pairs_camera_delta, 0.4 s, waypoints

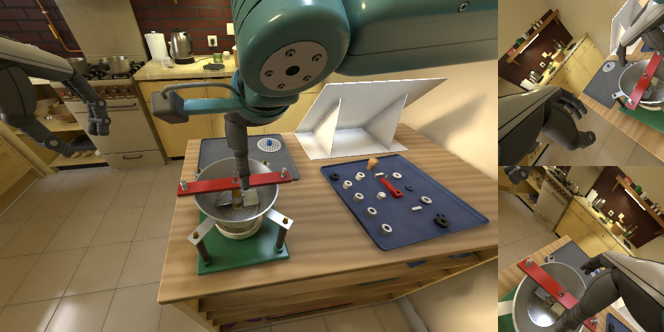R -18 -12 318, -2 75 66, -20 -65 73, 96, tips 16 -11 123, 23 105 124, 6 104 126. L -235 -41 247, 1 74 68, -17 67 -73, 35, tips 15 -22 124, 24 -72 125, 6 -72 125. Base. Camera 1299, 0 -74 -67

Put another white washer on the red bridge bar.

R: position x=+26 y=-2 z=+2 rotation rx=+0.0 ry=-1.8 rz=-1.7 grip=-7 thumb thumb_x=+0 thumb_y=+6 thumb_z=+1 index index_x=+0 index_y=-11 index_z=+1 middle middle_x=+0 middle_y=-7 middle_z=+0 | L: thumb thumb_x=+0 thumb_y=+0 thumb_z=+0 index index_x=+0 index_y=+0 index_z=+0 middle middle_x=+0 middle_y=+0 middle_z=+0 | base forward=+0 left=+0 turn_left=+0.0
